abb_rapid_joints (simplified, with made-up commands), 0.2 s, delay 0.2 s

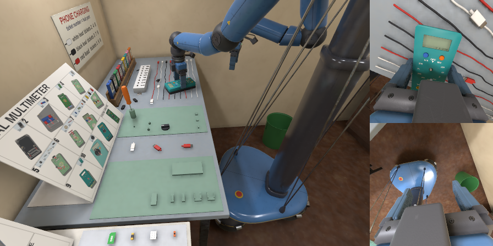R joints 10 -26 131 0 -105 -11, 265 -249 100, 0 0 -100, 0 -100 0, 94. L joints -34 32 51 0 -83 79, 523 -79 32, 0 0 -100, 72 -70 0, 79. Torso joints 757. Base. Camera 153 751 509, 30 -70 -65, -93 -36 -4
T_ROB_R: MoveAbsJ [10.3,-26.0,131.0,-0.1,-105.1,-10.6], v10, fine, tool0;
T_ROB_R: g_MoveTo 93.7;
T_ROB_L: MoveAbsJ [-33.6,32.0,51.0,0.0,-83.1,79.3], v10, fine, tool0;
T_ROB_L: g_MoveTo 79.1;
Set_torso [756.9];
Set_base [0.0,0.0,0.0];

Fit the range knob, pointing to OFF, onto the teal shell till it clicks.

T_ROB_R: MoveAbsJ [10.4,-25.5,130.7,-0.1,-105.5,-10.7], v10, fine, tool0;
T_ROB_L: MoveAbsJ [-33.6,33.0,47.0,0.0,-80.1,79.3], v80, fine, tool0;
T_ROB_L: g_MoveTo 66.0;
Set_torso [755.8];
Set_base [0.1,-0.2,0.0];
